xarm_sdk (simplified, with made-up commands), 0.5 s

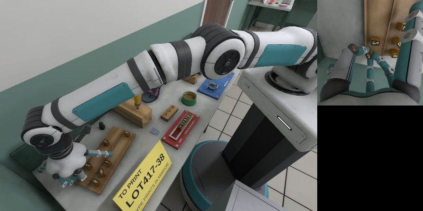R 807 70 842, 3 -2 -100, -5 100 -2, 15, tips 0 -17 147, 108 -35 134, 7 9 146, -10 15 147, -107 -35 134. Base. Camera 619 338 1379, -19 -68 -71, -97 23 4
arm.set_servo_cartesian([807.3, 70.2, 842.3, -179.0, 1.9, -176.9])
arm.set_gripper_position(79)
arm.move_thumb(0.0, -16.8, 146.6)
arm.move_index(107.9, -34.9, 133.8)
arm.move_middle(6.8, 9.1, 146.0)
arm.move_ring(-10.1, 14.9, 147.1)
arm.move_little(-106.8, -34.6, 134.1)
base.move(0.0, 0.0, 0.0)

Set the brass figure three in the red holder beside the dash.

arm.set_servo_cartesian([790.0, 65.4, 900.7, -178.9, 2.0, -182.6])
arm.set_gripper_position(0)
arm.move_thumb(0.0, -13.7, 144.9)
arm.move_index(108.2, -34.8, 133.7)
arm.move_middle(5.9, 8.3, 145.3)
arm.move_ring(-8.3, 12.0, 145.2)
arm.move_little(-104.5, -33.8, 135.6)
base.move(0.1, -0.2, 0.0)
